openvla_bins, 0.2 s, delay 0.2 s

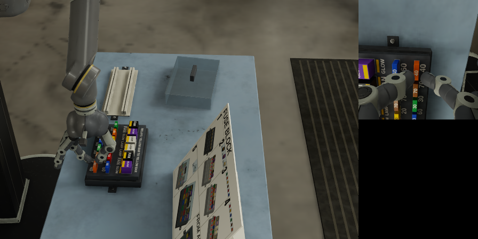R -247 108 1572, 1 77 63, -100 -3 5, 8, tips 0 -18 175, 30 95 176, 0 14 178, -30 98 175. Camera 2027, 0 -77 -64

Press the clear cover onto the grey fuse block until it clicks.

147 106 149 129 129 129 55 128 128 128 128 134 124 128 128 128 128 133 124
